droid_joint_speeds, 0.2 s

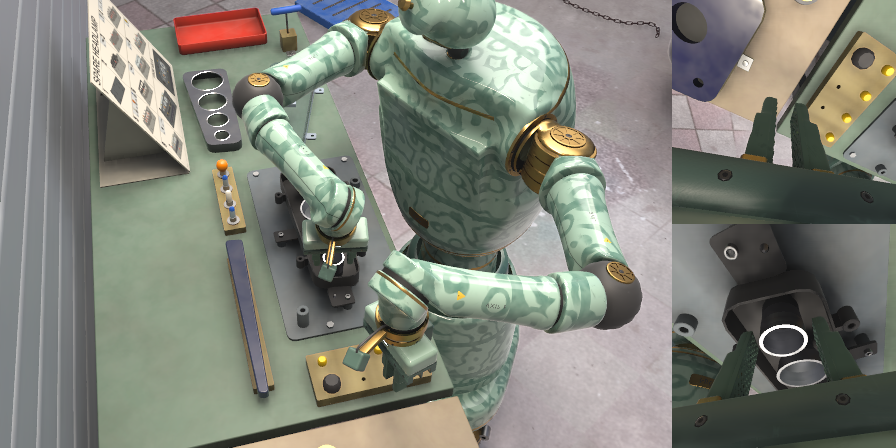R joints 106 -3 -95 84 -121 126 -12, 415 35 72, -17 -26 -95, 83 -56 1, 50. L joints 111 55 -84 89 143 -130 -105, 541 339 172, 0 0 -100, -14 -99 0, 15. Torso joints 238. Base. Camera 967 732 1083, -43 -54 -72, -78 62 0

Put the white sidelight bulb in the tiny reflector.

[0.15, 0.02, 0.05, 0.02, 0.08, 0.09, -0.06, 0.54, 0.00, 0.00, 0.00, 0.00, 0.00, 0.00, 0.00, 0.87, 0.000, 0.000, 0.000, 0.00]
